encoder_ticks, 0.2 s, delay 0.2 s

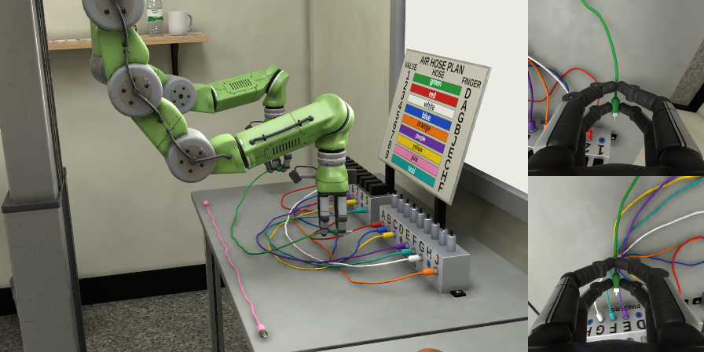R joints -1 8 14 85 128 137 52, 504 -189 894, -1 -1 -100, 22 98 -1, 0, tips 18 -7 144, 18 4 143, -18 11 145, -18 -11 145. L joints 18 -2 50 49 139 120 42, 509 341 893, -1 0 -100, -20 98 0, 0, tips 18 7 144, 18 -6 143, -18 -12 145, -18 11 145. Torso joints 814. Base. Camera 67 -1530 1429, 20 94 -28, 97 -22 -4
2032,2142,2207,3013,3501,3606,2641,0,18,-7,144,18,4,143,-18,11,145,-18,-11,145,2258,2028,2615,2602,3630,3410,2527,0,18,7,144,18,-6,143,-18,-12,145,-18,11,145,814,0,0,2048

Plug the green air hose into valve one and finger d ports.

2001,2180,2188,2967,3542,3551,2578,0,18,9,135,18,-17,130,-18,-18,129,-18,18,129,2254,2071,2586,2564,3655,3367,2421,0,18,-9,135,18,18,129,-18,17,129,-18,-18,129,814,0,0,2048
